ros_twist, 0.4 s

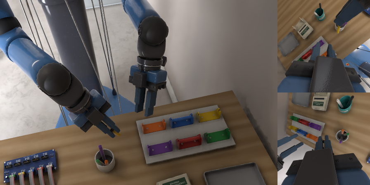R 487 0 163, 34 44 -83, 33 -88 -33, 9. L 464 105 173, 49 -32 -81, -81 -51 -30, 26. Camera 849 -59 833, -55 21 -81, 37 93 -1

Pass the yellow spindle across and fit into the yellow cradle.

right_twist: {linear: {x: 0.010, y: 0.042, z: 0.023}, angular: {x: 0.44, y: 0.42, z: -0.36}}
right_gripper: {position: 0.000}
left_twist: {linear: {x: -0.011, y: -0.088, z: 0.012}, angular: {x: -0.37, y: 0.11, z: 0.16}}
left_gripper: {position: 0.026}
